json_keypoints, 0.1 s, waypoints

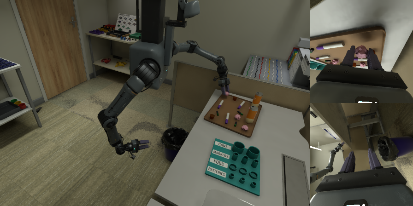R 33 -145 533, 78 62 -10, -8 -6 -100, 41. L 557 448 777, 38 -33 -87, 66 75 1, 39. Base. Camera 349 -1094 1581, -23 80 -56, 95 30 4
{"right": {"points": [-60.4, -219.6, 544.8, 35.3, -143.3, 563.0, 30.5, -146.8, 502.8]}, "left": {"points": [512.2, 487.9, 881.4, 577.0, 470.5, 777.6, 537.9, 426.4, 777.3]}, "base": [0.0, 0.0, 0.000]}

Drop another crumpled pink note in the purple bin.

{"right": {"points": [-60.8, -219.6, 543.9, 34.4, -142.7, 562.3, 29.8, -146.4, 502.1]}, "left": {"points": [428.4, 446.3, 905.3, 492.0, 428.2, 801.3, 455.3, 386.2, 801.2]}, "base": [-0.7, -0.5, 0.000]}
